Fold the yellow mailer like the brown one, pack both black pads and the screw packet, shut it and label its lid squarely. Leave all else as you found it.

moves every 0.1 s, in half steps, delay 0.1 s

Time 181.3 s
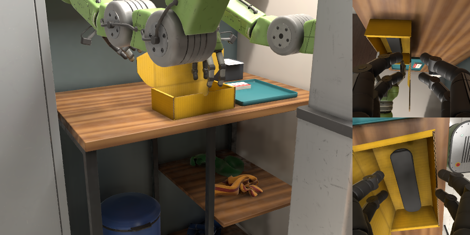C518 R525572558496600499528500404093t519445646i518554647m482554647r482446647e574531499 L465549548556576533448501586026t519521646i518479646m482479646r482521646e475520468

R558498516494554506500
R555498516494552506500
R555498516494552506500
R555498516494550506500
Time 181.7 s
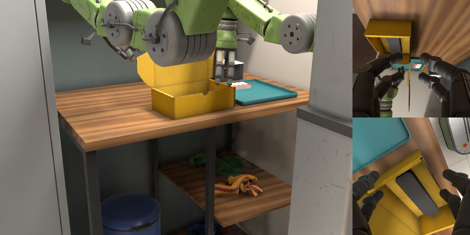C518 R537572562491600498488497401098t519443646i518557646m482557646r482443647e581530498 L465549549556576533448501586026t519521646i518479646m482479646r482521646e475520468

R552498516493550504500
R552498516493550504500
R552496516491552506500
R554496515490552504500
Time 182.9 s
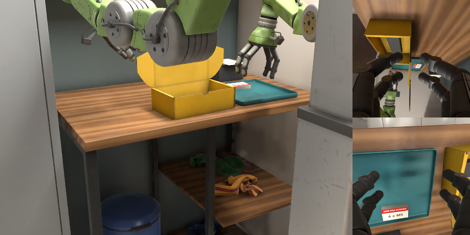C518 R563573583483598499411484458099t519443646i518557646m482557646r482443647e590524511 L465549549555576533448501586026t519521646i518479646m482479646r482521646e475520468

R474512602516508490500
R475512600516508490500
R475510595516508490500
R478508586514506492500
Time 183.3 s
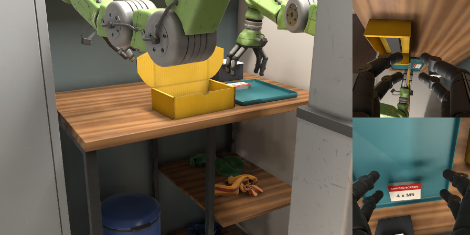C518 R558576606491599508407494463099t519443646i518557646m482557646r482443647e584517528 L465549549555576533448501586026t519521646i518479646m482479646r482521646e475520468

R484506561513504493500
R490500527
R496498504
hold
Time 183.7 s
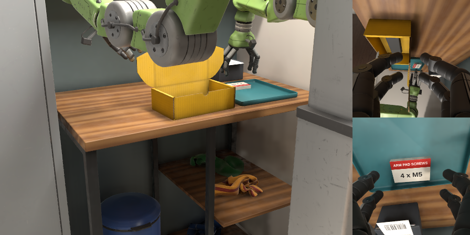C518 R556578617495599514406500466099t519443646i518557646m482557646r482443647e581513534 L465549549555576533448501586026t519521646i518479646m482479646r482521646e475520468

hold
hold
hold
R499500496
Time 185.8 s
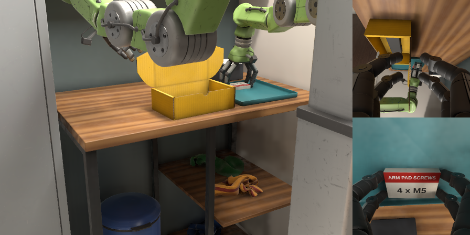C518 R556591617493599514409500459081t519453646i518550646m482549646r482451646e581518534 L465549549556576533448501586026t519521646i518479646m482479646r482521646e475520468

Rt500496501i500494501m500495500r500504500
Rt500502501i500487501m500488500r500512500
Rt500510500i500480499m500481499r500519499
R503496497t500510500m500481499
R503472497i500482499r500520499
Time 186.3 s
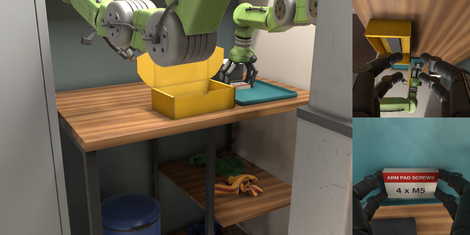C518 R556591617493599514409500459080t519451647i518547646m482546647r482451646e581518534 L465549549556576533448501586026t519521646i518479646m482479646r482521646e475520468

R501444496m500484499
R506426483499500499500e500494492
R510428465496500499500i500484499
R518446441492502497500
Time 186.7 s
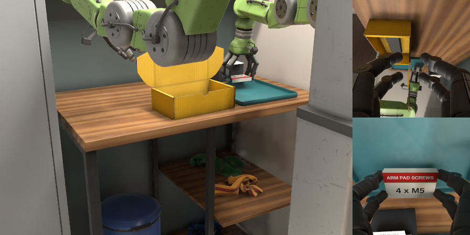C518 R557579615494599514409500459079t519451647i518546646m482545647r482451646e582518531 L465549549556576533448501586026t519521646i518479646m482479646r482521646e475520468

R523466418489502494500
R525480405487502496500
R519486403487500496500
R499490408490498496500
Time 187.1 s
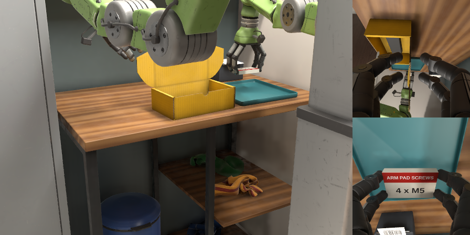C518 R561573598496600507408500461079t519451647i518546646m482545647r482451646e585522518 L465549549556576533448501586026t519521646i518479646m482479646r482521646e475520468

R473492415493498499500
R447494423497496500500
R427496431501494501500
R419498434503494503500
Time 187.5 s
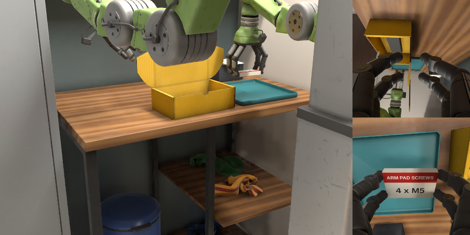C518 R553571580497600505409500458079t519451647i518546646m482545647r482451646e583525506 L465549549556576533448501586026t519521646i518479646m482479646r482521646e475520468

R419496434504494504500
R417496433504492504500
R417496433506492503500
R417496433506494503500
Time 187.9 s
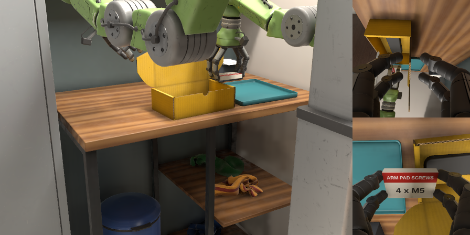C518 R534570567495599509412500453079t519451647i518546646m482545647r482451646e578527496 L465549549556576533448501586026t519521646i518479646m482479646r482521646e475520468

R420498438504494504500
R427512448504494504500
R438528463503494503500
R456544484501496501500
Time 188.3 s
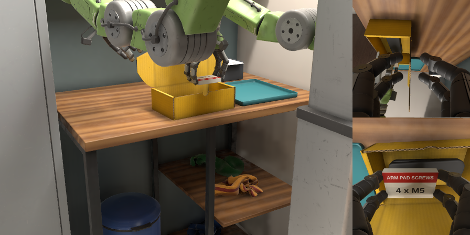C518 R517572555493599513414500450079t519451647i518546646m482545647r482451646e572529491 L465549549556576533448501586026t519521646i518479646m482479646r482521646e475520468

R476554501
R491550506
R499534504
R501516501
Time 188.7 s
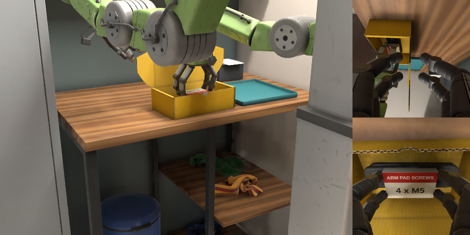C518 R512583555493599513414500449079t519451647i518546646m482545647r482451646e571532492 L465549549556576533448501586026t519521646i518479646m482479646r482521646e475520468

R503502500501500501500
hold
hold
hold
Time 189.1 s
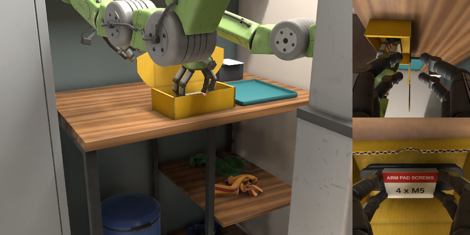C518 R512584555492599513414500449079t519451647i518546646m482545647r482451646e571533492 L465549549556576533448501586026t519521646i518479646m482479646r482521646e475520468

hold
R504500499
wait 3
Rt500504500i500492500m500492500r500510500
Rt500499500i500500501m500500501r500500501
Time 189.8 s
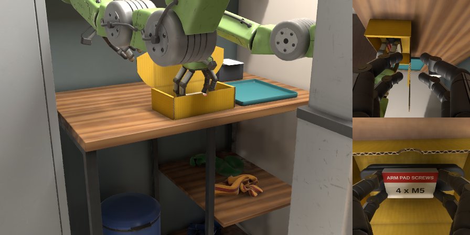C518 R512584555492599513414500449079t519451647i518546646m482546647r482451646e571533492 L465549549556576533448501586026t519521646i518479646m482479646r482521646e475520468

Ri500501500m500501500r500499500
Rt500499500i500501500m500501500r500499500
Rt500498500i500502500m500502500r500499500
Rt500497500i500502500m500502500r500498500
Rt500496500i500506500m500506500r500496500
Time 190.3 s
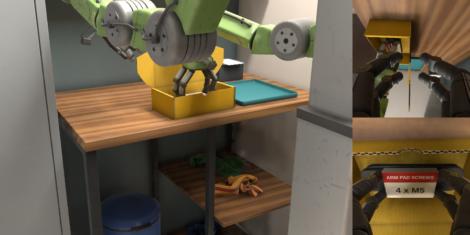C518 R512584555492599513414500449087t519447647i518550647m482549647r482447647e571533492 L465549549556576533448501586026t519521646i518479646m482479646r482521646e475520468

Rt500498500i500506500r500497500
Ri500506500r500499500
Rr500501500
R504484496t500509500i500494500m500495500r500505500
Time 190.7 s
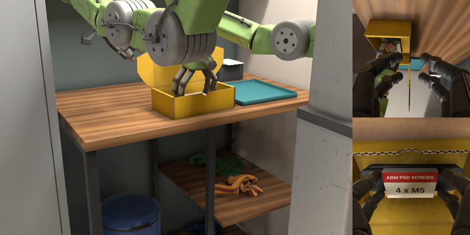C518 R512584555492599513414500449094t519446647i518556647m482553647r482445647e571533492 L465549549556576533448501586026t519521646i518479646m482479646r482521646e475520468

R510456490t500513500i500488500m500489500r500510500
R521436493500494503500i500488500m500489500r500512500
R537436503499484504500i500488500m500489500r500512500
R556452523500472506500i500488500m500489500r500512500
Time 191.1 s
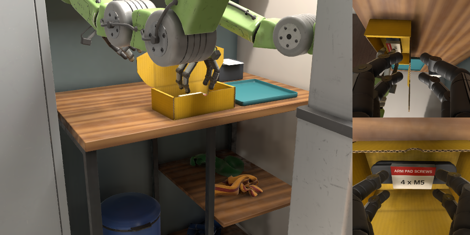C518 R516573554489599513417498444068t519458647i518543647m482542647r482458647e574529491 L465549549556576533448501586026t519521646i518479646m482479646r482521646e475520468

R572474545500460508500t500503500i500488500m500488500r500512500
R581490560500452511500t500506500i500488500m500488500r500512500
R587496566504450513500t500511500i500488500m500487500r500512500
R588498567506450514500t500512500i500489500m500494500r500511500
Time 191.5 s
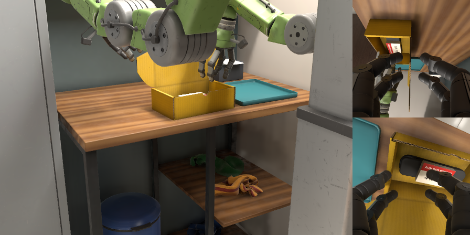C518 R533570566477597508441493420047t519465647i518528647m482527647r482472647e583531496 L465549549556576533448501586026t519521646i518479646m482479646r482521646e475520468

R587496566508450514500t500513500i500495500m500494500r500506500
R580492562508450514500t500503499i500497499m500495499r500503499
R566486559508448514500t500506498i500490497m500489497r500510497
R538470550507448513500t500502500i500499500m500498500r500501500
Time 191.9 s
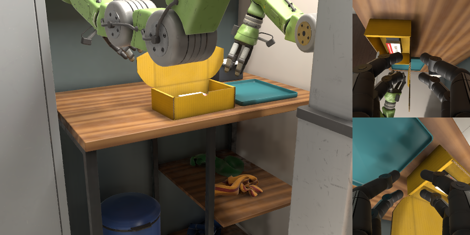C518 R549568580464593502477493403029t519475646i518520646m482519646r482480646e590530506 L465549549555576533448501586026t519521646i518479646m482479646r482521646e475520468

R502452537507450510500t500506499i500495499m500495499r500505499
R473438527506450509500t500500501i500503501m500504501r500496501
R457428522504448510500t500501501i500503501
R455430519503452511500t500500501
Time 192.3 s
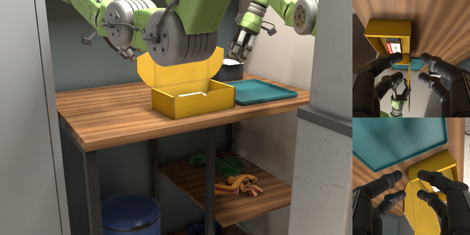C518 R546556587458590490516496401025t519479647i518519646m482519646r482481646e588517520 L465549549555576533448501586026t519521646i518479646m482479646r482521646e475520468

R462440515503462511500
R476458510504474507500
R491480503503488503500
hold
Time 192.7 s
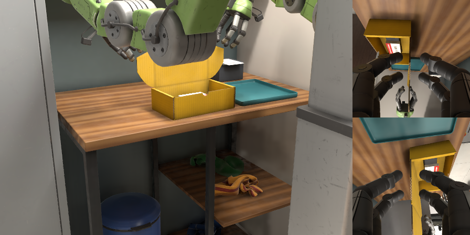C518 R540547590457588482537499407026t519479647i518521647m482521646r482479646e585508527 L465549549555576533448501586026t519521646i518479646m482479646r482521646e475520468

hold
hold
R496510496i500499500m500499500r500501500 L504510499506498492500t500499500i500502500m500502500r500498500
R490522493t500504499i500497500m500498500r500502500 L508520500511498483500t500495499i500507498m500507498r500493498
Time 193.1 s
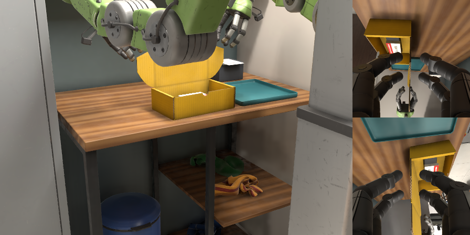C518 R539548589457588482536499407025t519479647i518520647m482520646r482480646e585508527 L466550549558573535448501585025t519520646i518480646m482480646r482520646e475521467

R485530490500502500500t500506499i500495500m500495500r500504500 L511526500514498478500t500499500i500501500m500502500r500499500
R483530491t500505500i500495500r500504500 L513528502517498475500t500496499i500506499m500506499r500494499
R486528491t500500501i500499500m500499500r500501500 L513528502517498475500t500497501i500502501m500502501r500498501
R489524491t500503499i500494498m500495498r500505498 L514526503514498478500t500498500i500502500m500502500r500498500
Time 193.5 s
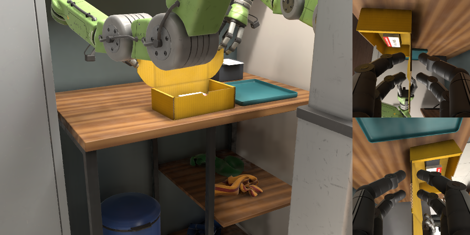C518 R536554588456588482536499407016t519484647i518516647m482517646r482483646e584513526 L468555550569559543447500585016t519516646i518485645m482485646r482515646e474529464

R493516493t500501500i500499500m500498500r500501500 L517522506510498485500t500494498i500508497m500508497r500492497
R496508496t500503499i500497499m500498499r500502500 L518516507t500499500i500500501m500501500r500499500
Rt500505498i500494498m500494498r500506498 L514506503t500497499i500504499m500505499r500495499
Rt500499501i500501501m500501501r500500501 L506500500t500502501i500497502m500496502r500504502
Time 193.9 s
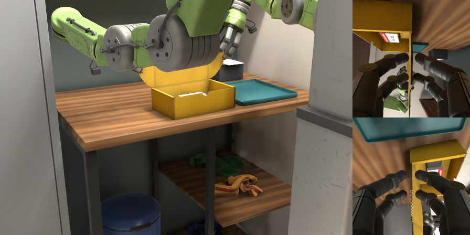C518 R534557588456588482536499407008t519488646i518512645m482513645r482486645e583515525 L471559552572552546446501584010t519513645i518487645m482488645r482511645e475533463

Rt500497501 L501498499t500502501
hold
hold
hold
hold
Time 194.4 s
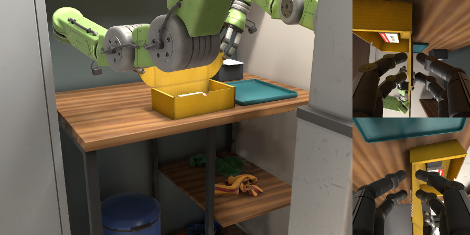C518 R535557587456588483536499407014t519485647i518515647m482515647r482485647e583515525 L471559552572552546446501584013t519515646i518486646m482485646r482514646e475533463

R501498496
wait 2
R500498497
hold
L500498497501502499500
L501498499501504499500
R500498497500498500500t500505500i500495500m500495500r500505500 L500498500500504500500t500496500i500505500m500504500r500496500
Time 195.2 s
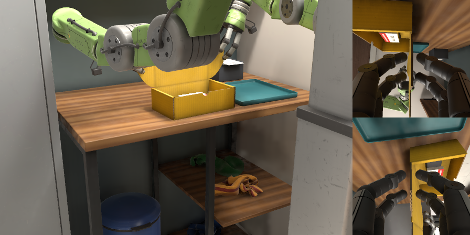C518 R534557587456588483536499407014t519485647i518515647m482515647r482485647e583516525 L471559552573551545447500585013t519515646i518486646m482485646r482514646e474532464

hold
Rt500505500i500494500m500495500r500505500 Lt500495500i500505500m500505500r500496500
Rt500505500i500494500m500495500r500505500 Lt500496500i500505500m500505500r500496500
Rt500505500i500494500m500495500r500505500 Lt500496500i500505500m500505500r500496500
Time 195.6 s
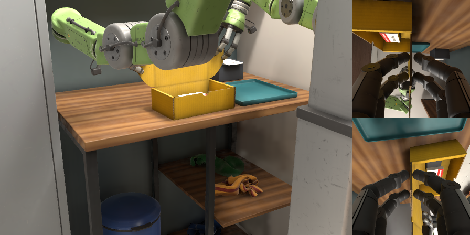C518 R534557587457588482536499407002t519491647i518509647m482509647r482490647e583515525 L471559552573552544448501585003t519509646i518491647m482490647r482510646e474531464

Rt500503500i500499500m500495500r500506500 Lt500496500i500505500m500505500r500496500
Rt500505497i500492495m500493496r500508496 Lt500501500i500500499m500501500r500498500
R501500499t500510494i500484491m500486492r500515491 Lt500495498i500508496m500507497r500493497
Rt500513492i500478488m500481489r500520488 Lt500490495i500516492m500514493r500486493
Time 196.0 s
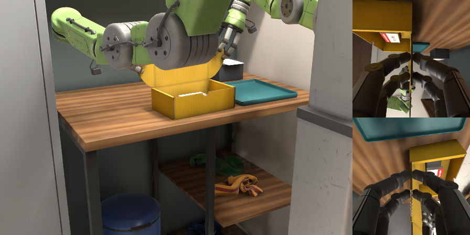C518 R534557587457588482536499407000t519493646i518507646m482507646r482493646e583515525 L471559552573552544448501585000t519509647i518492647m482492647r482508647e474531464

Rt500512494i500480490r500519490 Lt500486493i500521489m500520489r500481490
R503496494500506500500r500518491 L503498494500494500500i500520490m500519490
R504496490500516500500m500482491 L506498489500482500500
R506496486501526499500 L510498485500472500500
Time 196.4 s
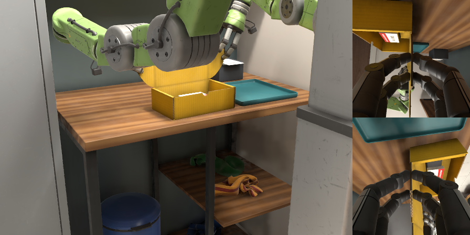C518 R534557587456588484531499405000t519493646i518507646m482507646r482493646e584517523 L471559552570552548443501582000t519507646i518494646m482493646r482507646e476534461

R506496483503530500500 L513498485500466500500
R504496484501532501500 L513498485500464500500
R502498484499534501500e506532469 L514498486500462500500e524526473
R502498484500536500500 L516500487500462500500e553536448
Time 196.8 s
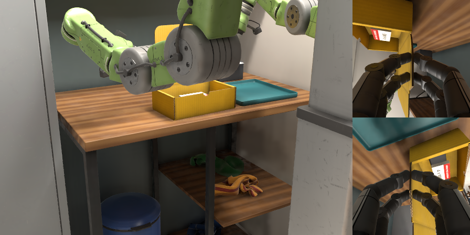C518 R535557584454589496507500400000t519493646i518506646m482507646r482493646e585523516 L473559549555553565423501564000t519508646i518495646m482493646r482507646e486544450

R500500483500534500500 L519500487501460499500i500517491m500518491e554538447
R500498483500534500500e500512483 L520500489501462499500e551536452
R497498483499534501500 L520500492500462500500
R495498483500536500500 L518500493500462500500
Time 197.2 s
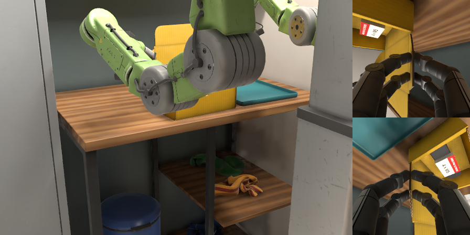C518 R535557582455589508481499402000t519493646i518506646m482507646r482493646e586528508 L476559547534553578408500539000t519508646i518495646m482493646r482507646e497551439

R495498483500536500500 L520500495500462500500
R495500483500534500500 L521500496500462500500
R494500486500532500500 L520500497500462500500
R493498487501532501500 L518500499501464499500
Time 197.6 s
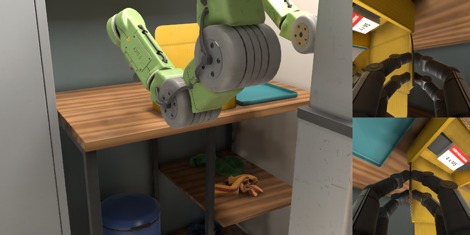C518 R534557579459589520456500410000t519493646i518506646m482507646r482493646e586532501 L479559546510553584401500512000t519508646i518495646m482493646r482507646e506554430

R492498486501534501500 L520500500501462499500
R490498484500534500500 L521500502500462500500
R490498484500534500500 L521500502500462500500
R490500487500534500500 L520500503500462500500
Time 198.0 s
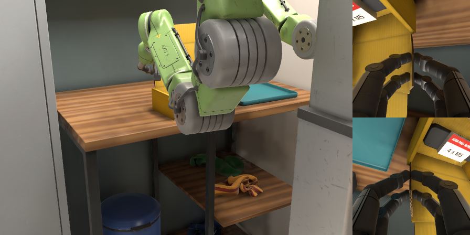C518 R533557577465589530434500425000t519493646i518506646m482506646r482493646e585534495 L482559546486553584401500483000t519508646i518495646m482493646r482507646e511555425

R489500489500532500500 L518502504500462500500
R489498489500532500500 L518502507500462500500
R489498489500534500500 L520500509500462500500
R489498489501532501500t500513493i500482491m500483491r500518490 L518500507500464500500
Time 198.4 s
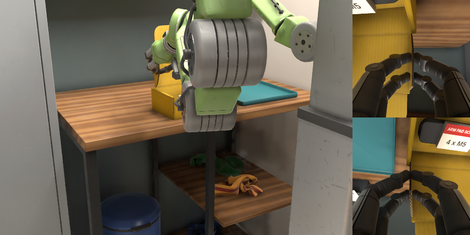C518 R531557575474589538417500444000t519493646i518506646m482506646r482493646e583534492 L485559547463552577410500457000t519508646i518495646m482493646r482507646e513555428

R489498491501530501500 L515500507500468500500
R494502489504520504500 L514504503506476503500
R503508483514508509500 L513510493515488510500
R512512477522502514500 L513516482522496514500
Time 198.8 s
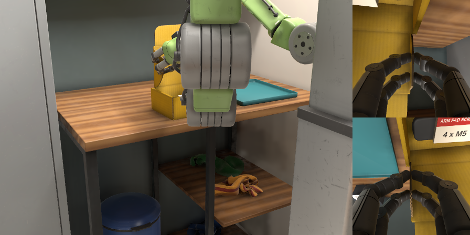C518 R530558573478586546410499457000t519493646i518506646m482506646r482493646e583537487 L487559548448547572419500442000t519508646i518495646m482494646r482507646e515555430

R514516472528500517500 L513520476528500517500
R514520475532500519500 L513522479531500517500
R513524476532500519500 L512524480532500519500t500486493i500516492
R513526479531500517500 L511526483531500520500
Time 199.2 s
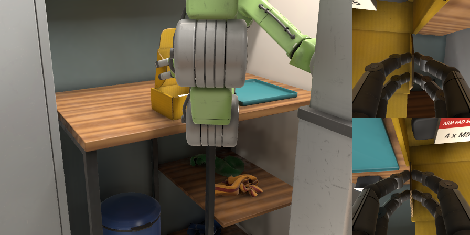C518 R532561568467570564410497457000t519493646i518506646m482507646r482493646e594549471 L490563543444523579419503442000t519508646i518495646m482493646r482507646e514561418

R512528480532500519500 L510528485531500520500
R512528480530500519500 L509528486530500519500
R510526485527500516500 L509526489528500517500
R506518489520500512500 L507518493520500512500
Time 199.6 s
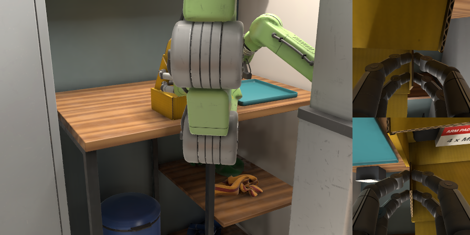C518 R534566565460550577410495456000t519493646i518506646m482507646r482493646e604556458 L492568540442498582418505442000t519508646i518494646m482493646r482507646e513567414

R503510494 L503508497508500506500
R501504499504498501500
hold
R500502497500500500500
